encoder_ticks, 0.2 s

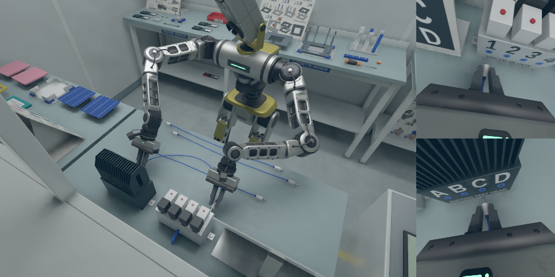R joints 98 20 -124 73 -110 38 63, 653 -116 53, 61 10 -79, 15 -99 0, 14. L joints 53 40 -57 94 -149 74 54, 600 238 52, 64 10 -77, 15 -99 0, 14. Torso joints 407. Base. Camera 939 490 848, -53 -43 -73, -62 78 -1
3167,2280,639,2883,802,2478,2760,14,2656,2506,1401,3115,356,2889,2667,14,407,0,0,2048

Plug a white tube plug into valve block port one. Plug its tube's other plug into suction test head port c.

3155,2260,648,2834,837,2478,2714,0,2667,2493,1402,3082,360,2878,2651,0,407,0,0,2048
